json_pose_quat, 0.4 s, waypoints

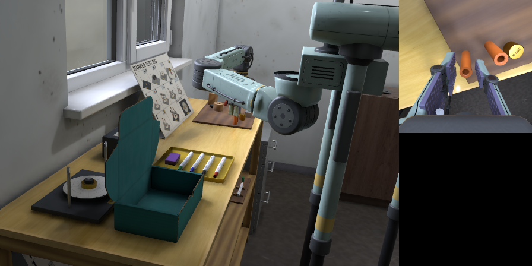R 462 -550 71, 0 0 -100, -36 -93 0, 32. Base. Camera 228 1126 521, 21 -92 -32, -97 -25 7
{"arm": {"position": [0.462, -0.550, 0.071], "rotation": [0.001, -0.983, 0.184, -0.001], "gripper": 0.032}, "base": [0.000, 0.000, 0.000]}

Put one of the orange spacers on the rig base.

{"arm": {"position": [0.463, -0.550, 0.072], "rotation": [0.000, -0.983, 0.184, -0.001], "gripper": 0.008}}
